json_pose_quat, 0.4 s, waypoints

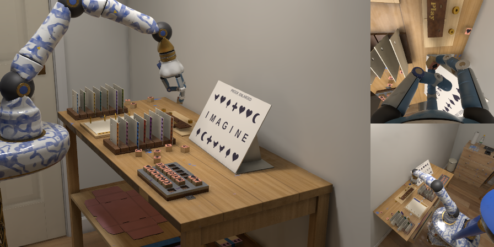R 620 -95 145, 22 -10 -97, 85 -47 24, 28, tips 0 29 102, 17 8 146, -17 8 146. Base. Camera -286 -1830 679, 45 84 -31, 88 -47 0
{"arm": {"position": [0.620, -0.095, 0.145], "rotation": [0.097, 0.855, 0.504, 0.069], "gripper": 0.028, "thumb": [0.000, 0.029, 0.102], "index": [0.017, 0.008, 0.146], "middle": [-0.017, 0.008, 0.146]}, "base": [0.000, 0.000, 0.000]}

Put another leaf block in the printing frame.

{"arm": {"position": [0.560, -0.229, 0.145], "rotation": [0.119, 0.930, 0.346, 0.034], "gripper": 0.013, "thumb": [0.000, 0.029, 0.101], "index": [0.010, 0.007, 0.144], "middle": [-0.011, 0.007, 0.144]}}
